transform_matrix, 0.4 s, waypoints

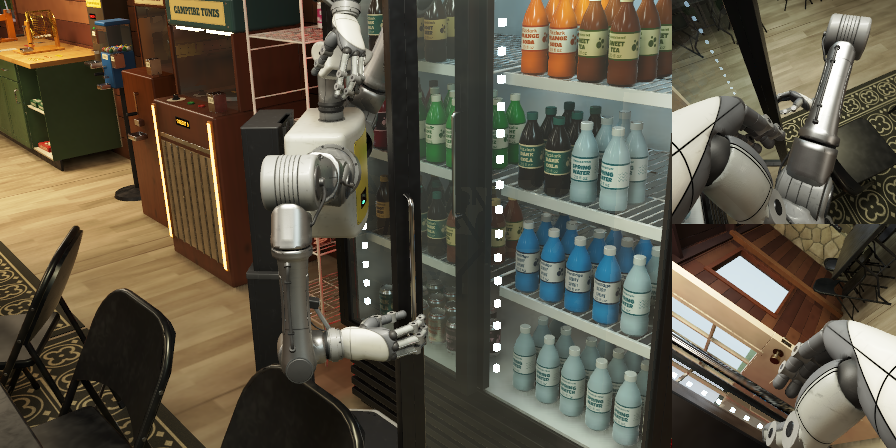R 284 -522 1004, 63 78 3, 78 -63 0, 34, tips 14 24 134, 24 74 135, 6 74 135, -11 78 130. L 93 -209 1423, -48 -3 -88, -61 72 32, 104, tips 9 10 133, 25 -112 135, 6 -113 135, -11 -113 131. Camera 380 -1891 1730, -16 92 -35, 99 15 -6
right matrix: -0.015 0.777 0.630 0.284 -0.025 -0.630 0.776 -0.522 1.000 -0.004 0.029 1.004; gripper: 0.034; thumb: 0.014 0.024 0.134; index: 0.024 0.074 0.135; middle: 0.006 0.074 0.135; ring: -0.011 0.078 0.130
left matrix: -0.625 -0.613 -0.483 0.093 -0.690 0.723 -0.025 -0.209 0.365 0.317 -0.875 1.423; gripper: 0.104; thumb: 0.009 0.010 0.133; index: 0.025 -0.112 0.135; middle: 0.006 -0.113 0.135; ring: -0.011 -0.113 0.131

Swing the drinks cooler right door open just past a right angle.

right matrix: 0.025 0.721 0.692 0.246 -0.102 -0.687 0.720 -0.537 0.994 -0.088 0.056 1.000; gripper: 0.028; thumb: 0.015 0.028 0.134; index: 0.025 0.073 0.135; middle: 0.007 0.074 0.135; ring: -0.012 0.074 0.131
left matrix: -0.625 -0.613 -0.483 0.094 -0.690 0.723 -0.025 -0.209 0.365 0.318 -0.875 1.423
